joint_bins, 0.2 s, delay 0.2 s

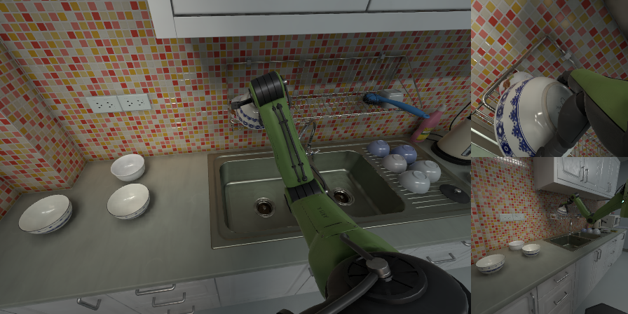R joints 43 29 105 -93 11, 622 -404 367, 27 -34 -90, 86 -35 38, 96, tips 15 -20 118, 22 123 113, 4 123 114, -12 117 115. Torso joints 771. Base. Head -29 43. Camera 123 -41 702, 64 -35 -68, -48 -88 0

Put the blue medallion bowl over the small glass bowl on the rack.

148 123 90 138 113 255 128 128 128 128 128 128 128 128 128 128 128 128 128 128 128 128 128 128
